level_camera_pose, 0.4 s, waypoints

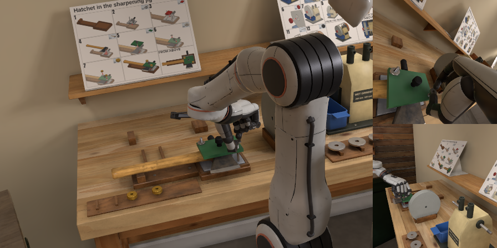R 92 650 1144, 21 96 17, 41 -25 88, 5, tips 25 47 155, 26 82 157, 9 64 89, -14 61 80, -31 59 73. Base. Camera 743, -5 45 89, 99 10 0
R523663536521596517541475588005t500500500i500500500m500500500r500500500l500500500 B500500500

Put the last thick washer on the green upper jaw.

R523665536522596518540474588000t500504499i501493496m500500499
